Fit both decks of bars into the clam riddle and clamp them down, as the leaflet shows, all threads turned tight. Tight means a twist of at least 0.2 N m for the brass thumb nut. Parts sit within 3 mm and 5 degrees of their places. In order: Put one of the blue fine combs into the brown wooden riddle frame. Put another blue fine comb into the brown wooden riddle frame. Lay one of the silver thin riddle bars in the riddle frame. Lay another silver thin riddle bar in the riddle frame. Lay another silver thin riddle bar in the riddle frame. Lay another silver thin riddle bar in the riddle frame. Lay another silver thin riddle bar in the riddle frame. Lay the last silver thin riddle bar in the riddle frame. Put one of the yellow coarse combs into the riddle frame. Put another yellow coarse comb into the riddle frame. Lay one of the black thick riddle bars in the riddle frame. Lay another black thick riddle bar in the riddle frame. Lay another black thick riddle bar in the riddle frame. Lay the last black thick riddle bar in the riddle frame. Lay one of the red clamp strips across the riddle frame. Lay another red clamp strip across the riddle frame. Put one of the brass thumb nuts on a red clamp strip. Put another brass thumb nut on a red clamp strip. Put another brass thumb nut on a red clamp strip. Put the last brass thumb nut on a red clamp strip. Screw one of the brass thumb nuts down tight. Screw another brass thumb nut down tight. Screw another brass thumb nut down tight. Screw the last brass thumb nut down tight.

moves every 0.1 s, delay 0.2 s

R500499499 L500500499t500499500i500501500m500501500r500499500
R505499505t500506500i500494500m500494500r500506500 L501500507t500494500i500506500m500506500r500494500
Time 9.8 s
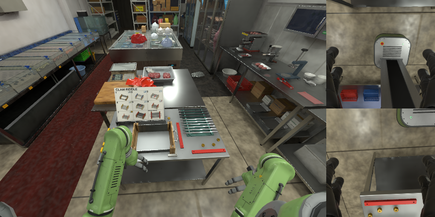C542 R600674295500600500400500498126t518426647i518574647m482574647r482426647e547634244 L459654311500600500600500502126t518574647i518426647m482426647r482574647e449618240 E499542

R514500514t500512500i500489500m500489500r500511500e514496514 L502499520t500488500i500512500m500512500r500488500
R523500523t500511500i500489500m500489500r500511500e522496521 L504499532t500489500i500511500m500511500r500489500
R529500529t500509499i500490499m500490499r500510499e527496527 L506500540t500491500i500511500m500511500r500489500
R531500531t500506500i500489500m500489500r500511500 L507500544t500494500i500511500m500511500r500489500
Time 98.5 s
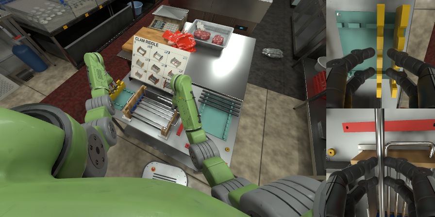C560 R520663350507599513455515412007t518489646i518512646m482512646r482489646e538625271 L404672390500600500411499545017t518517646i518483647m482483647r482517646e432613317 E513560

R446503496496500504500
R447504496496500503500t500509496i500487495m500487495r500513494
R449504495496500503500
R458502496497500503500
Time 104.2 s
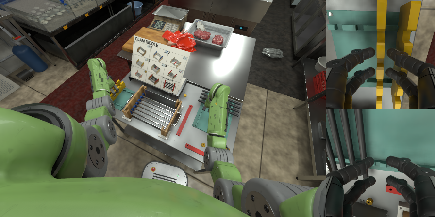C560 R581677358514595528457532415018t518483646i518517647m482517647r482483647e558634266 L404680390500600500411500545017t518517646i518483647m482483647r482517646e431614317 E513560

R531507502
R517502501502500499500
hold
hold
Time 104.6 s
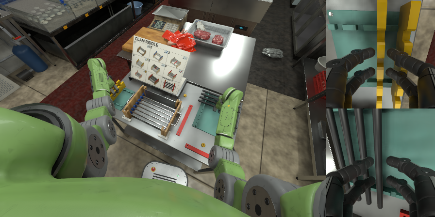C560 R597681360516593533458537417018t518483646i518517647m482517647r482483647e561634267 L404680390500600500411500545017t518517646i518483647m482483647r482517646e431614317 E513560

hold
R500500499
hold
Lt500496500i500505500m500505500r500496500
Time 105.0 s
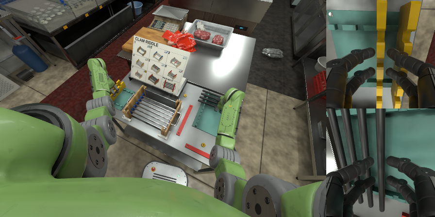C560 R598681360517593534458537417018t518483646i518517647m482517647r482483647e562634267 L404680390500600500411500545017t518517646i518483647m482483647r482517646e431614317 E513560

hold
Lt500496500i500505500m500505500r500496500
Li500504499m500503499
Lt500492496i500513494m500513494r500488495
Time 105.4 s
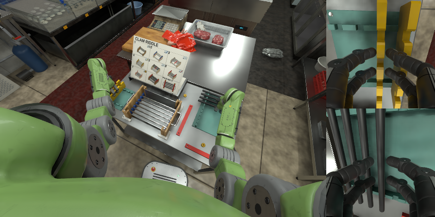C560 R598681360517593533458537417018t518483646i518517647m482517647r482483647e562634267 L404680390500600500411500545011t518514646i518486647m482487647r482514646e431614317 E513560

Lt500485492i500522488m500522488r500479489
Lt500485493i500522489m500522489r500478489
Lt500485493i500522489
Lt500483492i500524487m500524487r500476488
hold
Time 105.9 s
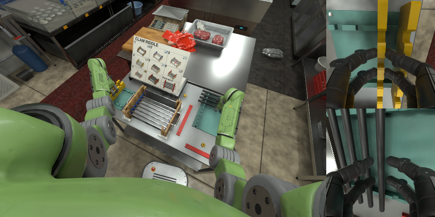C560 R598681360517593534458537417018t518483646i518517647m482517647r482483647e562634267 L404680390500600500411500545006t518511645i518489646m482489645r482512645e431614317 E513560

hold
Lt500484492
hold
hold
L501497499
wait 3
L503486497
L508474495
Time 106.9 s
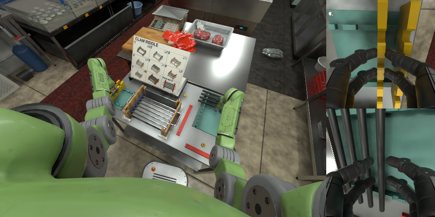C560 R598681360517593533458537417018t518483646i518517647m482517647r482483647e562634267 L404680390500600500411500545006t518511645i518489646m482489645r482512645e431614317 E513560

L522469490
L536469484
L544469482
L545469482
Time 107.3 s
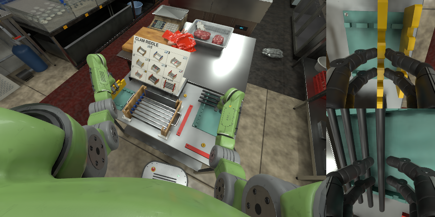C560 R598681360517593533458537417018t518483646i518517647m482517647r482483647e562634267 L411670387500600501411499545006t518511645i518489646m482489645r482512645e434616314 E513560

L545470482
L545470483
L545471483
L545473483
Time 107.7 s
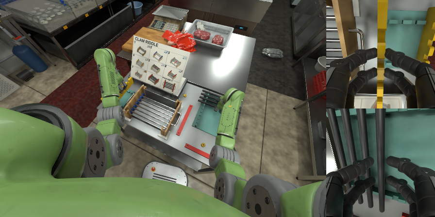C560 R598681360517593533458537417018t518483646i518517647m482517647r482483647e561634267 L429658380499600501411499545006t518511645i518489646m482489645r482512645e443618307 E513560

L547478482
L549484481
L551489480
L552491480
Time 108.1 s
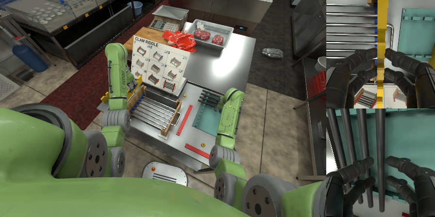C560 R598681360517593533458537417018t518483646i518517647m482517647r482483647e561634267 L448648373499600501411499545006t518511645i518489646m482489645r482512645e451614301 E513560

L551493480
Re500501501 L551494480e515476483
L551494480
L551494480
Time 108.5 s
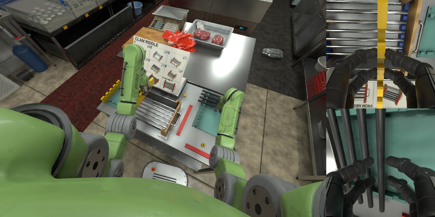C560 R598682360517593533458537417018t518483646i518517647m482517647r482483647e561634267 L473645364499600500411499545006t518511645i518489646m482489645r482512645e460607292 E513560

L550495479
L549494477
L544494470
L538495464
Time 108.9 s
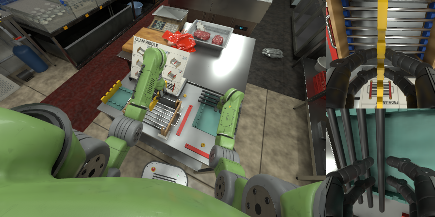C560 R598682360517593533458537417018t518483646i518517647m482517647r482483647e561635267 L492643356499600501411499545006t518511645i518489646m482489645r482512645e465606289 E513560

L530499460i500524488m500523488
L524504460
L513516473
L505528487
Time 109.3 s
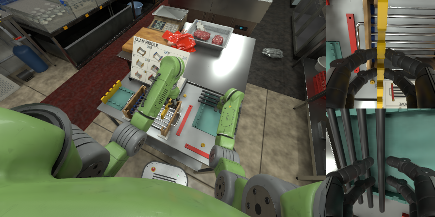C560 R598682360517593534458537417018t518483646i518517647m482517647r482483647e561635267 L508642341499600501411499545006t518511645i518489646m482489645r482511645e468607281 E513560

L501530496e498521498
L499525500e498512497
L499514500
hold
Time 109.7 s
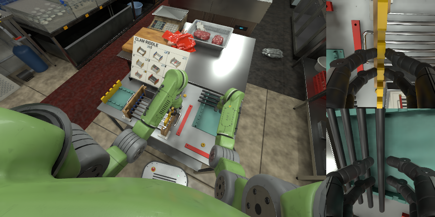C560 R598681360517593533458537417018t518483646i518517647m482517647r482483647e561635267 L511654336499600500411499545006t518511645i518489646m482489645r482511645e467615277 E513560

hold
hold
L499499499
hold
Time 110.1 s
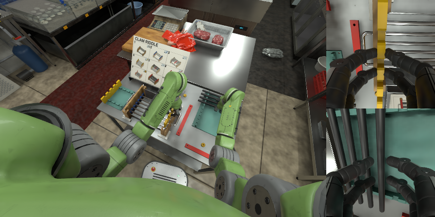C560 R598681360517593534458537417018t518483646i518517647m482517647r482483647e561635268 L511655336500600500411500545006t518511645i518489646m482489645r482511645e467615277 E513560

L498500500
L498500500
hold
L499499499
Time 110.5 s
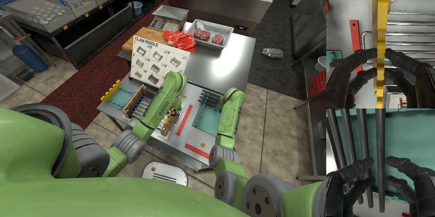C560 R598681360517593533458537417018t518483646i518517647m482517647r482483647e561635267 L510655336500600500411500545006t518511645i518489646m482489645r482511645e467615276 E513560

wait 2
L500506499501500501500
L500512499
L500515499
L499515499
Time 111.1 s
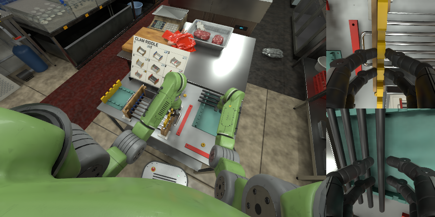C560 R598681360517593534458537417018t518483646i518517647m482517647r482483647e561635268 L510656336499600501411499545006t518511645i518489646m482489645r482511645e467616276 E513560

L499517498
L499519499
L500517499
L501512498
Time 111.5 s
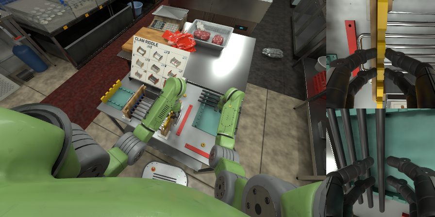C560 R598681360517593534458537417018t518483646i518517647m482517647r482483647e561635267 L511663336499600501411498545006t518511645i518489646m482489645r482511645e467621276 E513560

L501506498
hold
hold
Lt500501500i500502498m500502498r500499500
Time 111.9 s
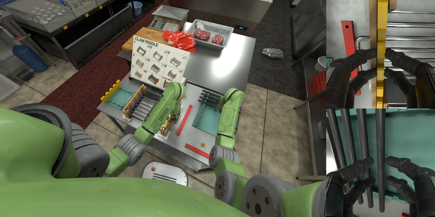C560 R598681360517593534458537417018t518483646i518517647m482517647r482483647e561635267 L511669336499600501411498545006t518511645i518489646m482489645r482512645e467624275 E513560

Lt500501500i500492500m500492500
Lt500499500i500485504m500485504r500499500
Li500485504m500485504
Li500485503m500485503
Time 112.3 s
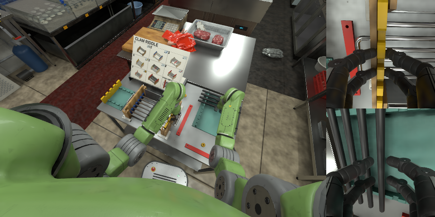C560 R598681360517593534458537417018t518483646i518517647m482517647r482483647e561635267 L511669336499600501411498545015t518513646i518482647m482482646r482513646e467624275 E513560

Li500484502m500484502r500498499
Li500484501m500484501
Li500484500m500484500
Li500484499m500484499
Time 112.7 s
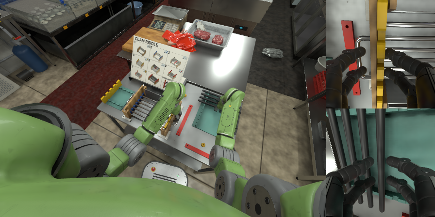C560 R598681360517593534458537417018t518483646i518517647m482517647r482483647e561635267 L511669336499600501411498545034t518513646i518463651m482463650r482513646e467624275 E513560

Li500484498m500484498
hold
hold
L500502499
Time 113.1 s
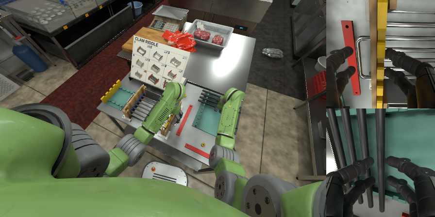C560 R598681360517593534458537417018t518483646i518517647m482517647r482483647e561635267 L511669336499600501411498545051t518513646i518446649m482446649r482513646e467624275 E513560

L500505499
L500506499
L500506499
L500506499
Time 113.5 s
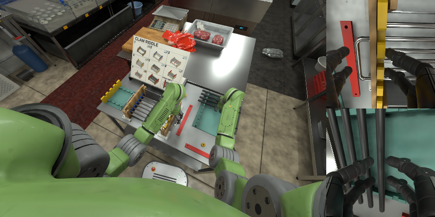C560 R598681360517593534458537417018t518483646i518517647m482517647r482483647e561635267 L511671336499600501411498545055t518513646i518442649m482442648r482513646e467625275 E513560

L500506499
hold
L500500499
L497494500
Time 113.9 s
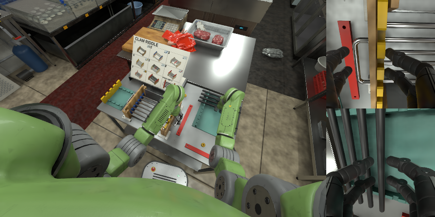C560 R598681360517593534458537417018t518483646i518517647m482517647r482483647e561635267 L511674336499600501411498545055t518513646i518442649m482442648r482513646e466626275 E513560

L495488501
L496483501i500490498m500490498
L497483500
L498489499i500491499m500492499
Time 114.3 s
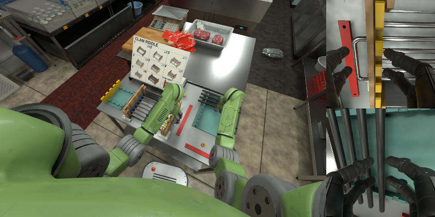C560 R598681360517593534458537417018t518483646i518517647m482517647r482483647e561635267 L510669336499600501411499545055t518512646i518440648m482440648r482512645e466624275 E513560

Li500494499m500494499
L500499499i500494499m500495499
L499499499t500506501i500501500m500501500r500505501
L491498503i500508500m500508500
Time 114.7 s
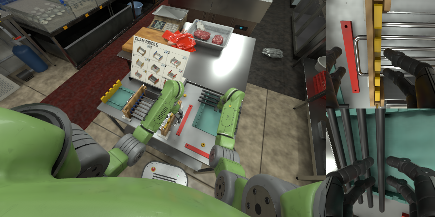C560 R598681360517593534458537417018t518483646i518517647m482517647r482483647e561635268 L509667336499600501411498545065t518511646i518430647m482431647r482512645e466623275 E513560

L479496509t500504501i500512500m500513500
L467496516i500511500m500512500
L457498521i500511500m500512500
L452498523i500512500m500512500
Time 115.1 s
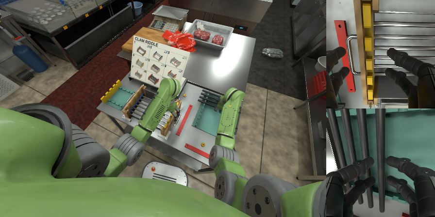C560 R598681360517593534458537417018t518483646i518517647m482517647r482483647e561635268 L503666339499600501411499545062t518517647i518439647m482440647r482516646e465622275 E513560

L451498523500500500500i500511500m500512500
L452499523i500511500m500512500
L453499524i500512500m500512500
L452499523i500512500m500512500
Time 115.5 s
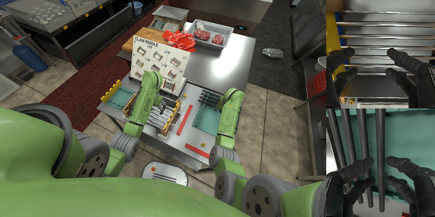C560 R598681360517593534458537417018t518483646i518517647m482517647r482483647e561635267 L481665351500600500411500545047t518517647i518454647m482456647r482516646e460621279 E513560

L452498523i500512500m500512500
L453498523i500512500m500512500
L452499523i500512500m500512500
L451499524i500513500m500512500
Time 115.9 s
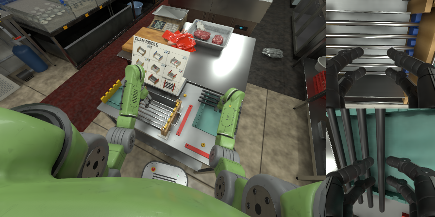C560 R598681360517593534458537417018t518483646i518517647m482517647r482483647e561635267 L463665360500600500411500545034t518517647i518467647m482469647r482516646e456620284 E513560

L453500523t500498499i500502499m500502499r500498499
L453501523t500494497i500506497m500506497r500492497
L453503523t500501500i500505500m500503500r500501501e482490527
L453504523e480487527
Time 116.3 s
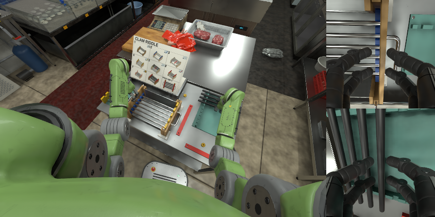C560 R598681360517593534458537417018t518483646i518517647m482517647r482483647e561635267 L442665370500600500411500545022t518516646i518478646m482479646r482515646e450617293 E513560

L453505523501500500500e479487526
Re500500502 L453505523r500502500e477488529
L453505523
L453505524501500501500
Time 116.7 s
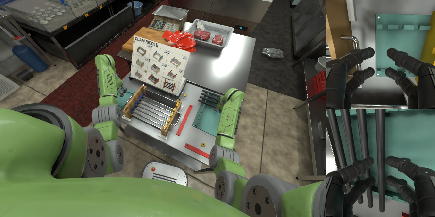C560 R598681360517593534458537417018t518483646i518517647m482517647r482483647e561634267 L421667381501600500411501545018t518517647i518483647m482483646r482516647e442611305 E513560

L455506523
L461504520
L471503515
L484500509
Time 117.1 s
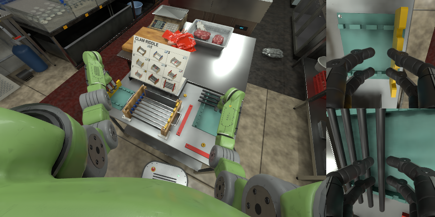C560 R598681360517593534458537417018t518483646i518517647m482517647r482483647e562634267 L399671392501600499411501545018t518517647i518483647m482483646r482517646e428601320 E513560

L495499503
L501499499
hold
hold
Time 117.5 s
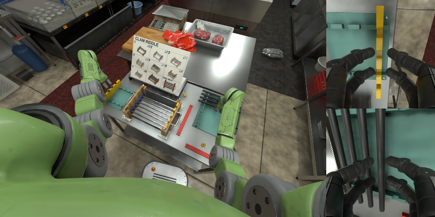C560 R598681360517593534458537417018t518483646i518517647m482517647r482483647e562634267 L395671394500600500411500545018t518517647i518483647m482483646r482517646e425597324 E513560

L502505499
L504514499
L504518498
L502517498
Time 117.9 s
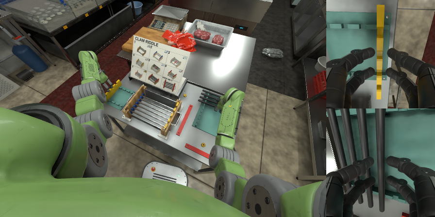C560 R598681360517593534458537417018t518483646i518517647m482517647r482483647e562634267 L395673394500600500411500545018t518517647i518483647m482483646r482517646e425598324 E513560

L501511498
hold
hold
hold
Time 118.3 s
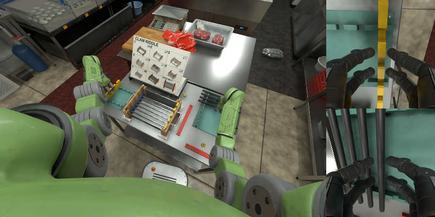C560 R598681360517593534458537417018t518483646i518517647m482517647r482483647e562634267 L396680394500600500411500545018t518517647i518483647m482483646r482517646e425600324 E513560

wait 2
L502498498
hold
L502498498
hold
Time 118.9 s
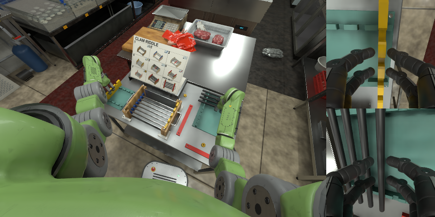C560 R598681360517593533458537417018t518483646i518517647m482517647r482483647e562634267 L396679394500600500411500545018t518517647i518483647m482483646r482517646e425600324 E513560

hold
Lt500497500i500503500m500502500r500498500
Lt500495500i500505500m500505500r500496500
Lt500495500i500505500r500496500
Lt500498500i500501500m500502500r500498500
Lt500491496i500514494m500513495r500487495
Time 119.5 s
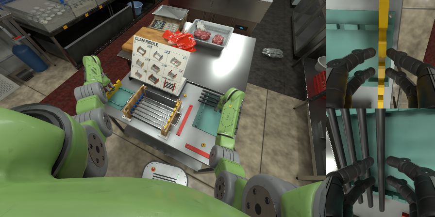C560 R598681360517593534458537417018t518483646i518517647m482517647r482483647e562634267 L396679394500600500411500545013t518515647i518485647m482485647r482515646e425600324 E513560

Lt500482491i500526486m500524487r500476487
Lt500481490i500527485m500525486r500474486
Lt500484492i500524488m500522489r500478489
Li500523489m500521490
Lt500485493i500522489r500479490
hold
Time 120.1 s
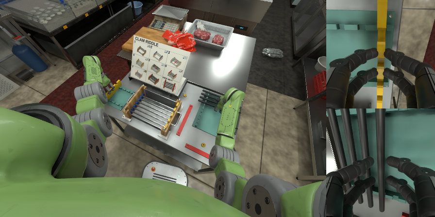C560 R598681360517593533458537417018t518483646i518517647m482517647r482483647e562634267 L396679394500600500411500545006t518511646i518489646m482489645r482511645e426600324 E513560

L501496498
L503486496
L508476494m500520490r500480490
L522473487
L536475480t500486493
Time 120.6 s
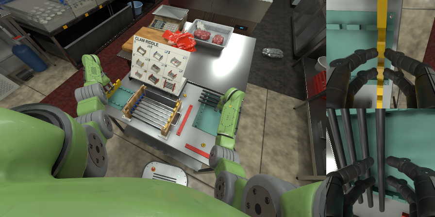C560 R598681360517593533458537417018t518483646i518517647m482517647r482483647e562634267 L397676393500600500411500545006t518511646i518489646m482489645r482511645e426601323 E513560

L544477477i500521489
L544477477
L544477477
L544478478
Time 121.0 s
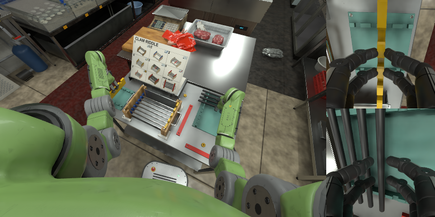C560 R598681360517593533458537417018t518483646i518517647m482517647r482483647e562634267 L412665386499600501411499545006t518511646i518489646m482489645r482511645e434607313 E513560

L544478478
L544478478
Re500500502 L544480478e518493481
L542484478
